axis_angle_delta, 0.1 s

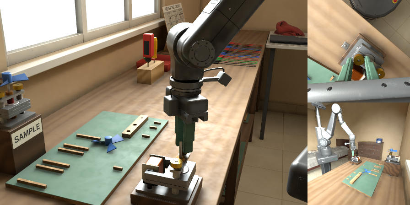R 361 256 120, 0 0 -100, -89 46 0, 26. Base. Camera -18 809 466, 61 -72 -35, -76 -65 0

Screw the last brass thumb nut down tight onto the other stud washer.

position: -0.1 -0.1 0.7; rotation: 0.00 0.00 1.00 15.5; gripper: 3.7
base: 0.0 0.0 0.0
